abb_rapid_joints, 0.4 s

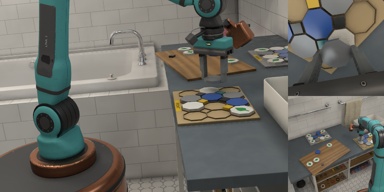R joints 42 6 108 1 66 -75, 531 -419 60, 0 1 -100, -54 84 1, 57. Camera 16 -1504 415, 24 92 -32, 95 -29 -9
MoveAbsJ [42.0,6.1,107.8,0.8,66.2,-74.7], vmax, fine, tool0;
g_MoveTo 56.9;

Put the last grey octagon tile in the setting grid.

MoveAbsJ [50.3,10.0,103.4,-0.1,66.6,-79.7], vmax, fine, tool0;
g_MoveTo 47.1;
